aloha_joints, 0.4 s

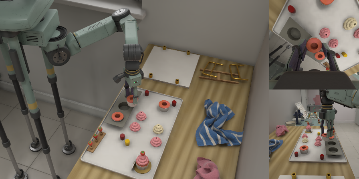R joints -36 105 75 112 71 97 70, 626 -171 924, 1 0 -100, 51 -86 1, 50. Torso joints 591. Camera 783 -1217 1940, -10 73 -68, 99 14 0
[-0.620, 1.830, 1.313, 1.953, 1.242, 1.699, 1.220, 0.42, 0.591]

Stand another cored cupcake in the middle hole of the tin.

[-0.665, 1.806, 1.311, 2.098, 1.234, 1.670, 1.155, 0.42, 0.591]
